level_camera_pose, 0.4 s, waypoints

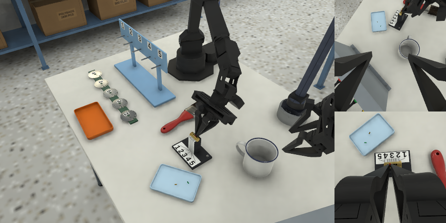R 72 591 555, -42 86 -31, -55 3 84, 2. L 254 447 391, -49 84 22, 51 7 86, 66. Camera 1472, -3 67 74, 100 4 0
R518648389458586469445503584002 L563612348451584522551507586066

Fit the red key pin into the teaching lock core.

R518647388458586469445503584000
